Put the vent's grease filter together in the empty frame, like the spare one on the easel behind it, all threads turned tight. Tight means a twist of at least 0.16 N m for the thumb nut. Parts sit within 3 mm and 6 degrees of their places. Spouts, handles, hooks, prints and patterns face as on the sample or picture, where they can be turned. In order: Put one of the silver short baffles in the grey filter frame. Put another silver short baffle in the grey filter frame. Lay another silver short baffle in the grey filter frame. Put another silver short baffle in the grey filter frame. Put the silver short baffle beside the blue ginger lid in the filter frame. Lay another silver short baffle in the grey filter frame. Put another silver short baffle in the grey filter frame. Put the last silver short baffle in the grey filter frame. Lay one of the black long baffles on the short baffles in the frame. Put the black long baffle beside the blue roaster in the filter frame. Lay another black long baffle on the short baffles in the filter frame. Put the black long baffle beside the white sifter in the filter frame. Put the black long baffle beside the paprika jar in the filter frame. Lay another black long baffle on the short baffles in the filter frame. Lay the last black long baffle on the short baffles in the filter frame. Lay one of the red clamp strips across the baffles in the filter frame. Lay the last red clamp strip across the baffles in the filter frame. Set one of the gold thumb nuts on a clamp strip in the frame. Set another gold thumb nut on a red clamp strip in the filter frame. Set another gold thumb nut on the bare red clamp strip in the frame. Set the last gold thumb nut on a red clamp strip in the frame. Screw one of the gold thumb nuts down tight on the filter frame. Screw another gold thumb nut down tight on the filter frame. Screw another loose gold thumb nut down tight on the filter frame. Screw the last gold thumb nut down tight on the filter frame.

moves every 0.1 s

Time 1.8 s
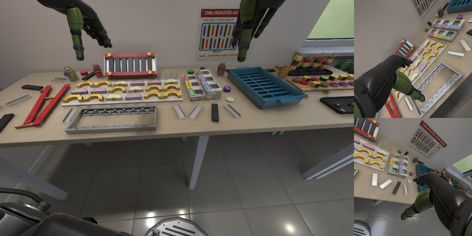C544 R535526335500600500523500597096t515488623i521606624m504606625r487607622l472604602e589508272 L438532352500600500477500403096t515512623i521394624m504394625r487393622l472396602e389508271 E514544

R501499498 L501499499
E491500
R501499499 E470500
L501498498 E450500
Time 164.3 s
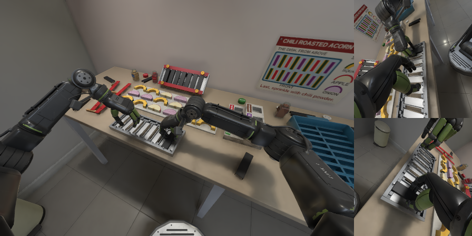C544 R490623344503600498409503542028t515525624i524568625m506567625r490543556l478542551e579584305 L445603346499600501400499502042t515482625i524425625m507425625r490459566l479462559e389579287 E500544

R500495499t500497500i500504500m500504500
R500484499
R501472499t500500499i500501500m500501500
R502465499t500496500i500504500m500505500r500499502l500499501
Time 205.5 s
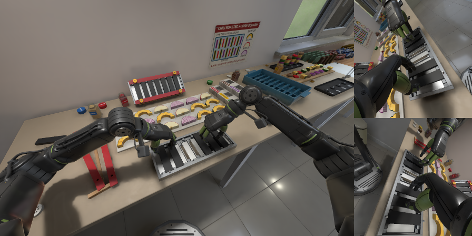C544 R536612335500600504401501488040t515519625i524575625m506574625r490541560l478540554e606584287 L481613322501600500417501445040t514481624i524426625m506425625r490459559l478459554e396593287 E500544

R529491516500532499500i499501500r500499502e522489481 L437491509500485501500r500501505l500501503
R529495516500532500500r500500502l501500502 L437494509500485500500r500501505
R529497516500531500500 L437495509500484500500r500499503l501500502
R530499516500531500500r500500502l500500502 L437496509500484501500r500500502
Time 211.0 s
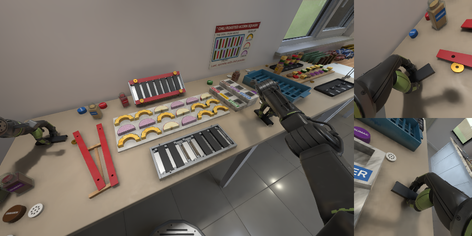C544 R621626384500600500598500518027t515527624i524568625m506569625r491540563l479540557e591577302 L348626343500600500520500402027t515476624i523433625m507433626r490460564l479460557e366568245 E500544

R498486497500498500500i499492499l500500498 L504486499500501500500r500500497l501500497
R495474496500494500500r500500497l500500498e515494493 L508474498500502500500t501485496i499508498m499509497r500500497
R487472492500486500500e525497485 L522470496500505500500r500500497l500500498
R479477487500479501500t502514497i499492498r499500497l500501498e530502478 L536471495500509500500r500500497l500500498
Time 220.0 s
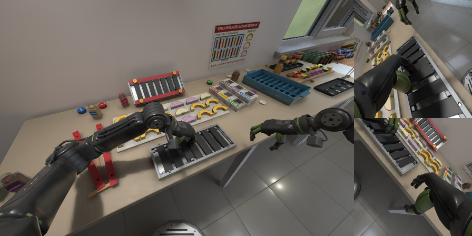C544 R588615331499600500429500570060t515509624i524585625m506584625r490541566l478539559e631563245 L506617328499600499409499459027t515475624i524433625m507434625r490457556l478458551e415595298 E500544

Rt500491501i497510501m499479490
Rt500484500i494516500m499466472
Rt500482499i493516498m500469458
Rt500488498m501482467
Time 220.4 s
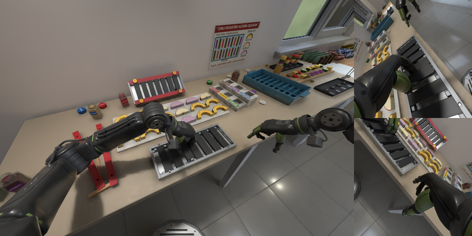C544 R588615330499600500429500570067t515493624i518602625m505549595r490541566l478539559e631563245 L506617328499600499409499459027t515475624i524433625m507434625r490457556l478458551e415595298 E500544

Rm501494484
Rm500498493
Rm500500495
L499499499500500499500
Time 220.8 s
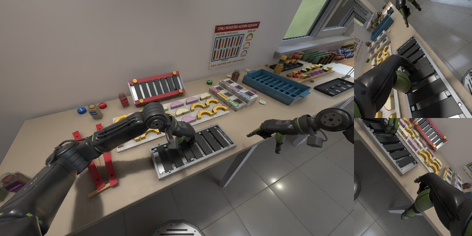C544 R588615330499600500429500570071t515488623i515604624m506543576r490541566l478539559e631563245 L506617328499600499409499459027t515475624i524433625m507434625r490457556l478458551e415595298 E500544

L499500498498500498500
Rm500500499 L498501498496499497500
L498503498497499497500
L499504499
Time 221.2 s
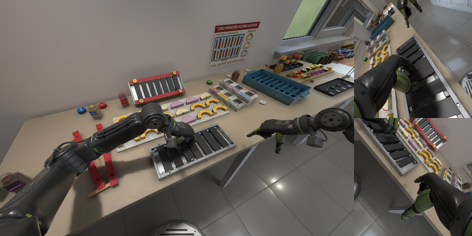C544 R588615330499600500429500570071t515488623i515604624m506543574r490541566l478539559e631563245 L506618327503600495409501459027t515475624i524433625m507434625r490457556l478458551e414597297 E500544

L499503500
L499501501
L499504500502500501500
L499507498504500502500
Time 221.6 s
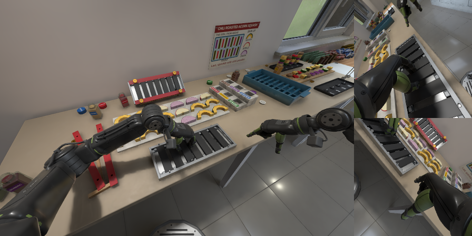C544 R588615331499600500429500570071t515488623i515604624m506543574r490541566l478539559e631563245 L506620328502600496409501459027t515475624i524433625m507434625r490457556l478458551e414597297 E500544

L499506497504500502500
L500503498503500501500
L500501499
hold
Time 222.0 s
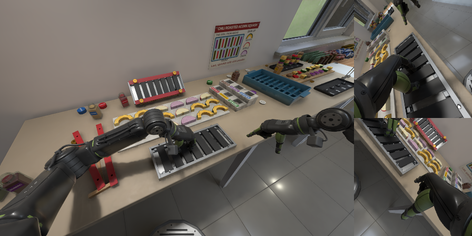C544 R588615331499600500429500570071t515488623i515604624m506543574r490541566l478539559e631563245 L506622327500600501409501459027t515476624i524434625m507434625r490457556l478458551e414598296 E500544

hold
L498500498t501492498i499503499m499504499
L497500498t500499500i500499500m500500501
L498498499t500502500i500498500m500498500
L498495499t500503500i500498500m500498499
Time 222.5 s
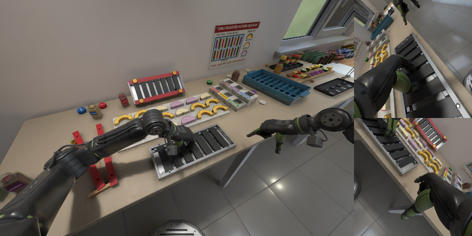C544 R588615331499600500429500570071t515488623i515604624m506543574r490541566l478539559e631563245 L505622327500600501409501459029t515476624i524432625m507432626r490457556l478458551e414598296 E500544

L499489499
L499482499t500502500e501489507
L500481500t500513500i500487500m500487500r500502504l501502502
L500486500i500485500m500484500r500501504l500501502
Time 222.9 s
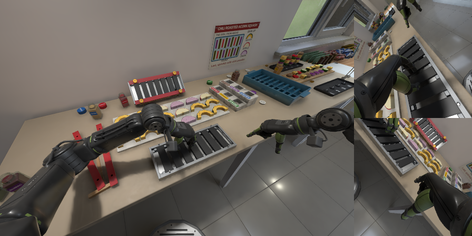C544 R588615331499600500429500570071t515488623i515604624m506543574r490541566l478539559e631563245 L505617327500600501409501458038t515481624i524427626m507428625r490458557l478458551e414595298 E500544

L500492499m500488500r500502507l500501504
Ll500501503
Lr500500503l501502505
Lr500500502
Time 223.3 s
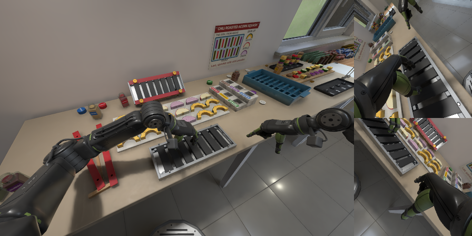C544 R588615330499600499429500570071t515488623i515604624m506543574r490541566l478539559e631563245 L506615327500600501409501459059t515491624i524416625m507416625r490459563l478460556e415594299 E500544

Lr500500502l501501503
hold
Lr500500501l500500501
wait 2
Li500498500
Lt500505501i498493501m499511497
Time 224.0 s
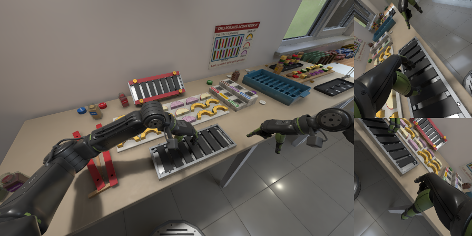C544 R588615331499600500429500570071t515488623i515604624m506543574r490541566l478539559e631563245 L506615327500600501409501459060t515491624i523415625m507417625r490459566l478461559e415594299 E500544

Lt500513501i495486501m498532479
Lt500518499i494483499m499537461
Lt500515498i494487497m501524458
hold
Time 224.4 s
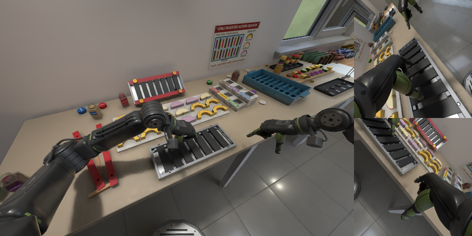C544 R588615331499600500429500570071t515488623i515604624m506543574r490541566l478539559e631563245 L506615327500600501409501459070t515510623i516395624m506456581r490459566l478461559e415594299 E500544

hold
Lm500500496
Lm500500498
Rm500500501
Ri502501500m500501511
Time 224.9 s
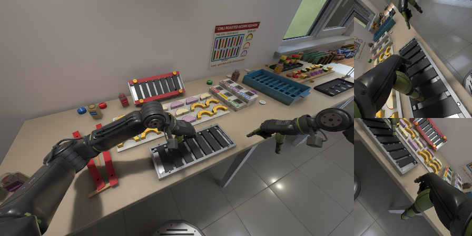C544 R588615331499600500429500570071t515488623i515604624m506543575r490541566l478539559e631563245 L506615327500600501409501459072t515512623i515394624m506456575r490459566l478461559e415594299 E500544

Ri505501500m499510532
Ri507501500m499538546
Ri506501500m501559536
Rm501544515
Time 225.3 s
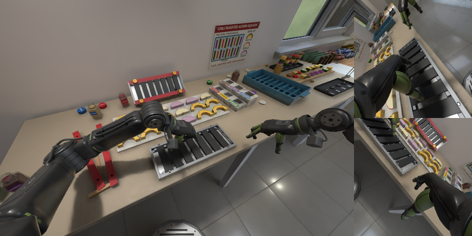C544 R588615331499600500429500570095t515488623i523604625m505590626r490541566l478539559e631563245 L506615327500600501409501459072t515512623i515394624m506456575r490459566l478461559e415594299 E500544

Rm501527501
hold
hold
L485494499500499500500t500489502i500511502
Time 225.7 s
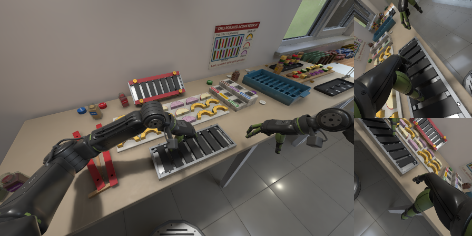C544 R588615330499600500429500570096t515488623i524605624m506606625r490541566l478539559e631563245 L505615327500600501409501459071t515512623i515395624m506456575r490459566l478461559e415594299 E500544

L470490499500498500500i500512502
L452489498500496500500t500488500i500513500
L438491496500495500500t500491497i500511492
L432494496500494500500t500491491i500511486
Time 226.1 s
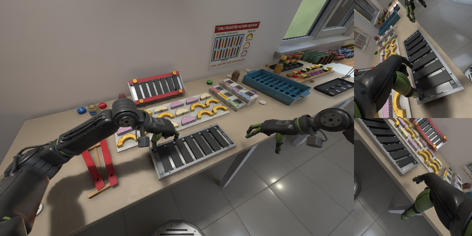C544 R588615330499600500429500570096t515488623i524605624m506606625r490541566l478539559e631563245 L482611326500600501412501453044t515495623i515415621m506456575r490459566l478461559e398591291 E500544

L432496496500494500500t501488484i501511484
L433497496500494500500t501491485i501510490
L432498497499494500500t501490491i500503496
L431499497499494500500t500496496i500503499
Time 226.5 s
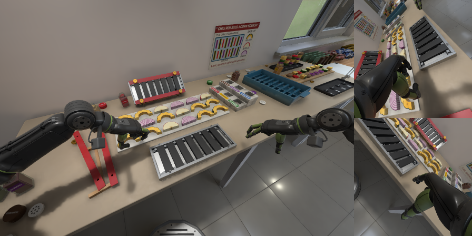C544 R588615331499600500429500570096t515488623i524605624m506606625r490541566l478539559e631563245 L453610325501600501417501445026t517482607i516425608m506456575r490459566l478461559e377584270 E500544

L432500497500494500500t500496499
L432502496500494500500t499499499m500500499
L432505496500494500500t500496499i501504499m500500497r500500498l501499499
L433507497500494501500t500501500i500501500m500501500r500501500l501500500
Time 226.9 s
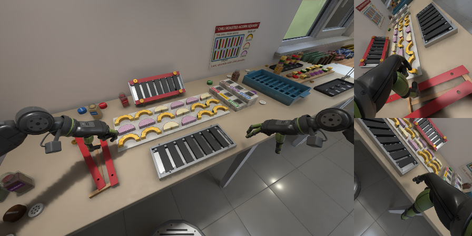C544 R588615331499600500429500570096t515488623i524605624m506606625r490541566l478539559e632563245 L424612324501600501422501437021t516479606i517428607m506456573r490459565l479461559e366568248 E500544

L436509497500494501500t501498500i501504499m500500499r500500499l500500499
L445513497500495500500t500500501i499499501m500500501r500500501l500500501
L457515497500496500500r500500501
L475515498
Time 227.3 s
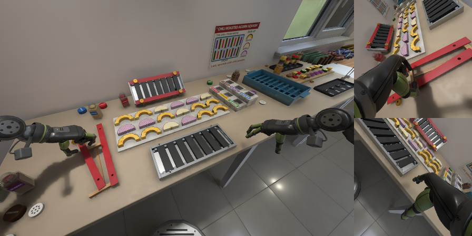C544 R588615331499600500429500570096t515488623i524605624m506606625r490541566l478539559e632563245 L402618323501600501427502432021t516479607i517428608m506457574r490460566l479461560e364555237 E500544

L489514498500499501500i500499500m500500501
L497509499
L500503499
L501500499
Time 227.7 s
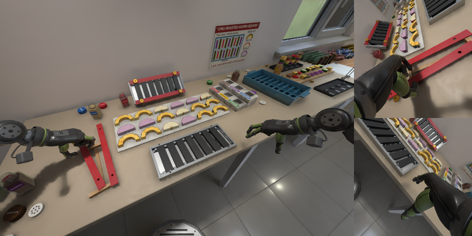C544 R588615331499600500429500570096t515488623i524605624m506606625r490541566l478539559e632563245 L401621323501600501427501432022t516479607i517427608m506457574r490460566l479461560e364555237 E500544

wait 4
L501499500
hold
hold
hold
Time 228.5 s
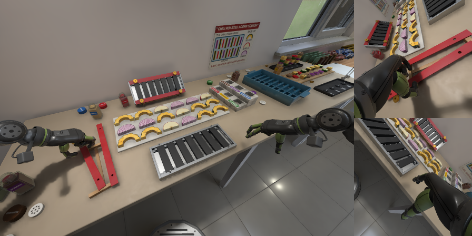C544 R588615331499600500429500570096t515488623i524605624m506606625r490541566l478539559e632563245 L401621323501600501427501432022t516479607i517427608m506457574r490460566l479461560e364556237 E500544

L501504499500499500500
L502510498
L502513498500499500500
L501512499t501495500i501505500
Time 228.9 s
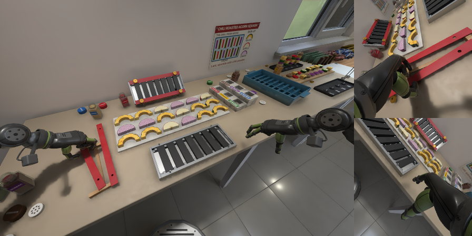C544 R588615331499600500429500570096t515488623i524605624m506606625r490541566l478539559e632563245 L401625322501600501428501431022t516479607i517427608m506457574r490460566l479461560e364556238 E500544

L500510499
L500508499i501505500
L500504499i500505500
L500501499t500499500i500505500
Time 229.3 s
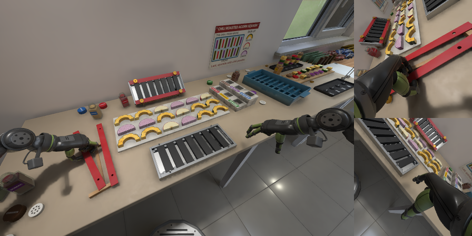C544 R588615331499600500429500570096t515488623i524605624m506606625r490541566l478539559e632563245 L401629322501600501428501431014t517474607i518434608m506457574r490460566l479461560e364558238 E500544

Lt499504500i500505500
Lt500501500i500501500
Lt500497498i500502498m500500499r500500499l500500499
Lt501493498i501505497m500500497r500500497l500500497
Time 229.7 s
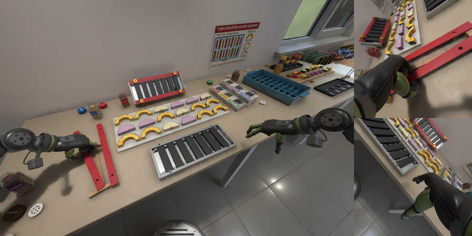C544 R588615331499600500429500570096t515488623i524605624m506606625r490541566l478539559e632563245 L401629322501600501428501431013t517475606i518437608m506457574r490460566l479461559e364558238 E500544

L500497500t501492498i501507497l501500497
L500487500m500500497r500500497
L501476500t500492497i501508497m500500497r500500497l501499498
L506468499500502500500m500500497l501500498
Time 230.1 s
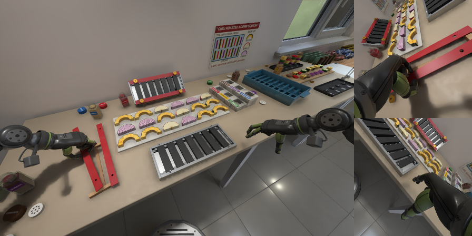C544 R588615331499600500429500570096t515488623i524605624m506606625r490541566l478539559e632563245 L401624322501600501428501431010t517473607i518438607m506457570r490460562l479460556e364556237 E500544

L513467499500506500500t501492496m500500497r500500497l500500498
L522472499500510500500i501507498m500500497l500500498
L530480499500513500500t501492495m500500497r500499497l500500498
L534489499500515500500
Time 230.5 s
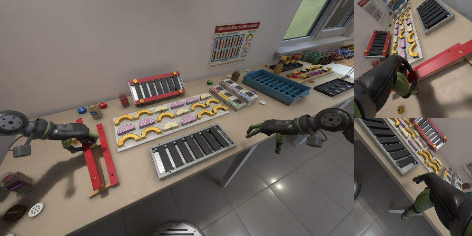C544 R588615331499600500429500570096t515488623i524605624m506606625r490541566l478539559e632563245 L410612322500600501419501441009t517472608i518438607m506456566r490460559l479460553e364559240 E500544

L534495498500516500500m500500497r500499498l500499498
L536498498500516500500e506525525
L537499498500516499500
L538499497499517499500m500498499r500499499l500499499
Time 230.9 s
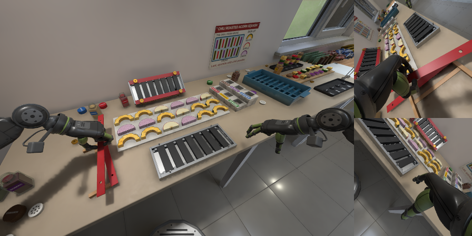C544 R588615331499600500429500570096t515488623i524605624m506606625r490541566l478539559e632563245 L426611321500600501407500462009t517472608i518438607m506456563r490459557l478459552e366570250 E500544

L538499497499517500500
L538499498500517500500
L538499497500517499500r499498499
L537498497500516499500
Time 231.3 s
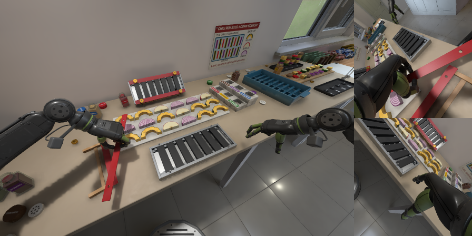C544 R588615331499600500429500570096t515488623i524605624m506606625r490541566l478539559e631563245 L443611321500600500401500488010t517472608i518438607m506455563r490458556l478459551e373581264 E500544

L537499497500516500500
L537499497500517500500
L537499497500517499500
L537499497501516499500
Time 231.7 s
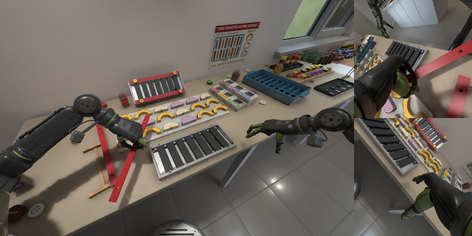C544 R588615331499600500429500570096t515488623i524605624m506606625r490541566l478539559e631563245 L459611320500600500401500514010t517472608i518438607m506455563r490457555l478458551e384587278 E500544

L537499497501516500500
L536499497500517500500
L537498497500517499500e533501529
L537498497500516499500
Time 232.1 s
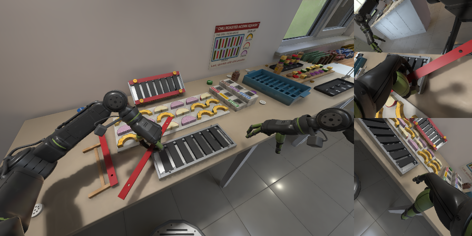C544 R588615331499600499429500570096t515488623i524605624m506606625r490541566l478539559e631563245 L475611319500600500408500539010t517472608i518438607m506455563r490457555l478458551e398589291 E500544

L536499497500516500500
L536499497501517500500
L536499497501517499500t500492494i501506498
L536499497500517499500
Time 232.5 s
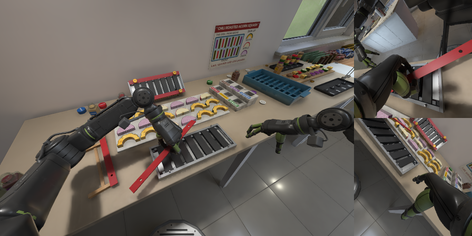C544 R588615330499600500429500570096t515488623i524605624m506606625r490541566l478539559e631563245 L492611318500600500421500561010t517472608i518438607m506455563r490457555l478458551e414589301 E500544

L536499497500516500500
L536498497501516500500e542490515
L535499497501516499500e538483514
L534500497500516499500e539483511
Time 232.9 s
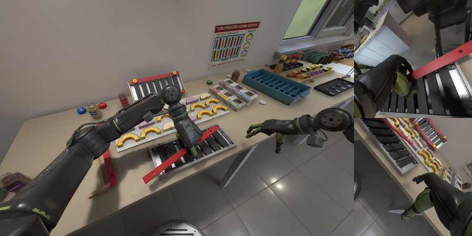C544 R588615330499600500429500570096t515488623i524605624m506606625r490541566l478539559e631563245 L508611317500600500439500579010t517471607i518437607m506455563r490457555l478458551e432585308 E500544

L533502497500515500500e541483509
L531508497501514500500e539485506
L527513497501513499500e534487503
L515514498500508499500e520489502
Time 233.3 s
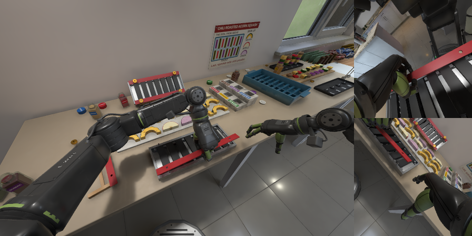C544 R587615330499600499429500570096t515488623i524605624m506606625r490541566l478539559e631563245 L522615317500600500457500591010t517471607i518437608m506455563r490457555l478458551e448579310 E500544

L504513499e505494501
L499508499e500496501
L498503499e500496501
Le501496501
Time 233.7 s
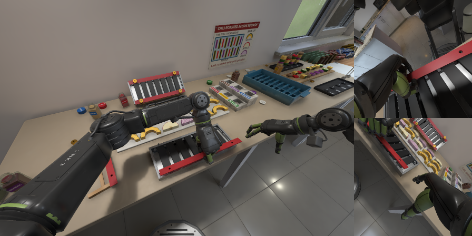C544 R587615330499600500429500570096t515488623i524605624m506606625r490541566l478539559e631563245 L523619317500600500459500591010t517471607i518437608m506455563r490457555l478458551e449576311 E500544

hold
hold
hold
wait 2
L498499499
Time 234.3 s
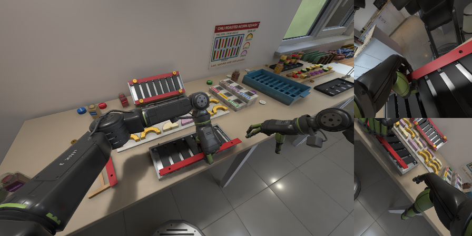C544 R587615330499600499429500570096t515488623i524605624m506606625r490541566l478539559e631563245 L523619317500600500459500591010t517471607i518437608m506455563r490457555l478458551e449576311 E500544

L497499499
hold
hold
hold
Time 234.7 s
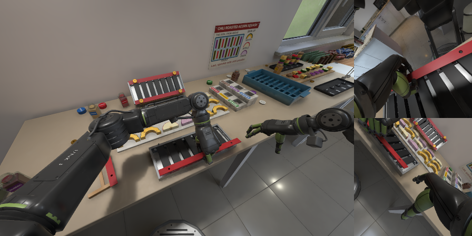C544 R587615330499600500429500570096t515488623i524605624m506606625r490541566l478539559e631563245 L523620317500600500459500591010t517471607i518437608m506455563r490457555l478458551e448576311 E500544

L499498498502500501500
L499499498504499503500
L499499499504498503500
L499499499504498503500
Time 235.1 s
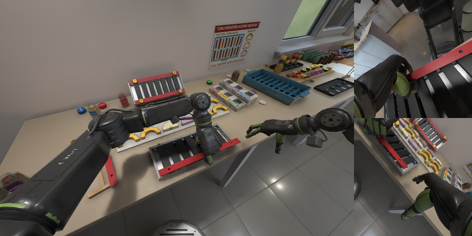C544 R587615330499600500429500570096t515488623i524605624m506606625r490541566l478539559e631563245 L523620317496600505458494590010t517471607i518437608m506455563r490457555l478458551e448575311 E500544

L499499499505499504500
L500498498505499504500e505489502
L500498498505498504500
L499499499505498504500e504487502
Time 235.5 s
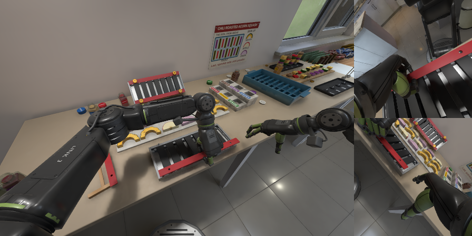C544 R587615330499600500429500570096t515488623i524605624m506606625r490541566l478539559e631563245 L523620317490599512456485589010t517471607i518437608m506455563r490457555l478458551e449571312 E500544

L499501499505499504500
L499502499504499504500
L499504498503499503500
L499504499502499501500t501492494i501507499
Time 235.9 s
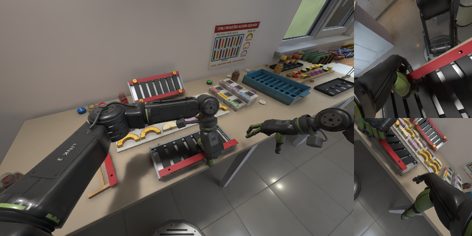C544 R587615330499600500429500570096t515488623i524605624m506606625r490541566l478539559e631563245 L522621317484597517456477587010t517471607i518437608m506455563r490457555l478458551e450568312 E500544

L499504499
L498504499
L498503499
L499501498
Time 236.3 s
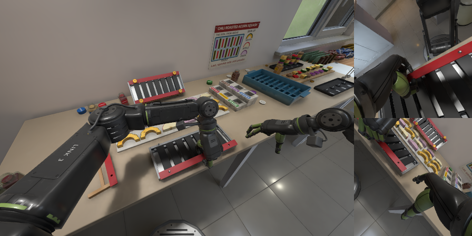C544 R587615330499600500429500570096t515488623i524605624m506606625r490541566l478539559e631563245 L522623317484597517455477587010t517470606i517435610m506455563r490457555l478458551e450569312 E500544

L500500498500501500500
L500501499t501494496i502510496
L499501499500500500500
L499502499500499501500
